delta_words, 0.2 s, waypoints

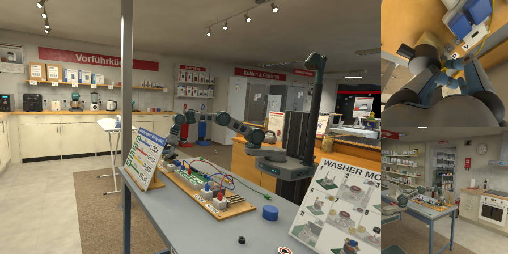R -143 401 1334, -29 95 -9, -82 -30 -48, 15, tips 0 28 122, 14 0 153, 0 62 158, -19 0 156. Base. Camera 467, 1 15 99, 100 -5 0

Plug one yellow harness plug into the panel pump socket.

R left 1 down 6 away 2 tipaway 0 open 7t500494507i483500491m500500500r520500488 B500500500
